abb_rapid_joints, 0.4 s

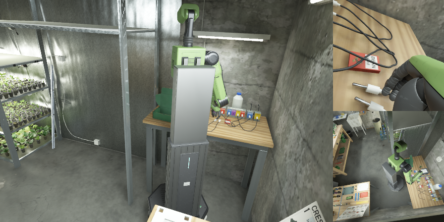R joints -6 23 93 -114 148, 281 -391 925, 8 -7 -99, -86 -51 -3, 27, tips 15 26 124, 24 68 125, 6 68 125, -10 40 66. Torso joints 936. Base. Camera -1227 423 1688, 89 -21 -40, -21 -98 4
MoveAbsJ [-6.4,23.3,93.0,-114.0,148.0], vmax, fine, tool0;
g_MoveTo 26.9;
Set_thumb [15.2,25.8,124.0];
Set_index [23.6,67.8,125.5];
Set_middle [6.2,67.6,125.0];
Set_ring [-9.8,39.9,66.3];
Set_torso [936.1];
Set_base [0.0,0.0,0.0];

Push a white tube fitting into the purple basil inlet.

MoveAbsJ [0.3,21.1,79.6,-112.3,148.5], vmax, fine, tool0;
g_MoveTo 27.3;
Set_thumb [15.4,25.1,123.8];
Set_index [23.5,67.6,124.7];
Set_middle [6.2,67.8,125.1];
Set_ring [-9.9,39.9,66.4];
Set_base [0.1,0.0,0.0];
